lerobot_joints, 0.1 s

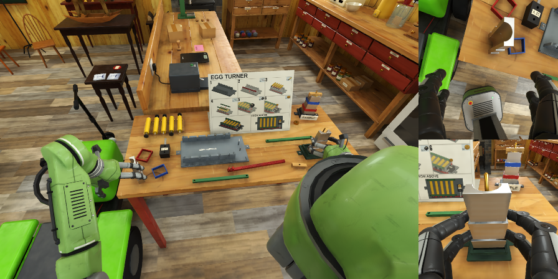R joints 81 21 4 73 80 -77 45, 361 -760 83, 83 -37 -41, -41 -91 0, 48, tips 18 -32 146, 18 32 146, -18 32 146, -18 -32 146. L joints -12 2 54 66 140 138 -133, 562 37 136, 19 -25 -95, -16 -96 22, 126, tips 18 74 147, 18 -74 147, -18 -74 147, -18 74 147. Torso joints 736. Base. Camera 102 -43 733, 59 -34 -73, -50 -86 0
{"right_j1.pos": 81.5, "right_j2.pos": 21.5, "right_j3.pos": 3.7, "right_j4.pos": 73.3, "right_j5.pos": 79.6, "right_j6.pos": -76.7, "right_j7.pos": 44.6, "right_grip.pos": 38, "right_thumb_x.pos": 18.4, "right_thumb_y.pos": -31.7, "right_thumb_z.pos": 146.0, "right_index_x.pos": 18.4, "right_index_y.pos": 31.9, "right_index_z.pos": 145.9, "right_middle_x.pos": -18.4, "right_middle_y.pos": 31.9, "right_middle_z.pos": 145.9, "right_ring_x.pos": -18.4, "right_ring_y.pos": -31.7, "right_ring_z.pos": 146.1, "left_j1.pos": -12.5, "left_j2.pos": 2.3, "left_j3.pos": 54.0, "left_j4.pos": 66.4, "left_j5.pos": 139.7, "left_j6.pos": 138.2, "left_j7.pos": -132.9, "left_grip.pos": 100, "left_thumb_x.pos": 18.4, "left_thumb_y.pos": 74.0, "left_thumb_z.pos": 146.6, "left_index_x.pos": 18.4, "left_index_y.pos": -74.1, "left_index_z.pos": 146.5, "left_middle_x.pos": -18.4, "left_middle_y.pos": -74.1, "left_middle_z.pos": 146.5, "left_ring_x.pos": -18.4, "left_ring_y.pos": 74.1, "left_ring_z.pos": 146.5, "t1.pos": 736.4, "forward.pos": 0.0, "left.pos": 0.0, "turn_left.pos": 0.0}

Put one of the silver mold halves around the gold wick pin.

{"right_j1.pos": 81.5, "right_j2.pos": 21.6, "right_j3.pos": 3.4, "right_j4.pos": 72.7, "right_j5.pos": 79.7, "right_j6.pos": -76.1, "right_j7.pos": 43.6, "right_grip.pos": 26, "right_thumb_x.pos": 18.4, "right_thumb_y.pos": -7.6, "right_thumb_z.pos": 138.4, "right_index_x.pos": 18.4, "right_index_y.pos": -3.0, "right_index_z.pos": 133.0, "right_middle_x.pos": -18.4, "right_middle_y.pos": -2.5, "right_middle_z.pos": 133.2, "right_ring_x.pos": -18.4, "right_ring_y.pos": 3.2, "right_ring_z.pos": 133.1, "left_j1.pos": -12.4, "left_j2.pos": 2.2, "left_j3.pos": 54.1, "left_j4.pos": 66.5, "left_j5.pos": 139.7, "left_j6.pos": 138.3, "left_j7.pos": -132.9, "left_grip.pos": 100, "left_thumb_x.pos": 18.4, "left_thumb_y.pos": 74.0, "left_thumb_z.pos": 146.6, "left_index_x.pos": 18.4, "left_index_y.pos": -74.1, "left_index_z.pos": 146.5, "left_middle_x.pos": -18.4, "left_middle_y.pos": -74.1, "left_middle_z.pos": 146.5, "left_ring_x.pos": -18.4, "left_ring_y.pos": 74.1, "left_ring_z.pos": 146.5, "t1.pos": 736.5, "forward.pos": 0.2, "left.pos": 0.0, "turn_left.pos": 0.0}
